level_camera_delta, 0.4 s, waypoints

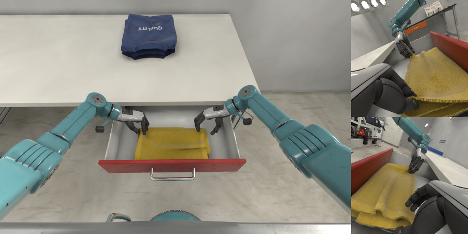R 129 627 352, -20 93 -30, -96 -12 25, 45, tips 15 17 124, 21 77 125, 4 77 125. L -139 633 346, 27 93 -24, -93 19 -32, 0, tips 14 -37 125, 18 -50 125, 4 -50 126. Base. Head 0 56. Camera 1353, 0 83 56, 100 0 0

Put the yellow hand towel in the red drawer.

R489487480506496497501t500500500i500500500m500500500 L500500500500500500501t503479493i501513495m501507496 B500500500 E500499
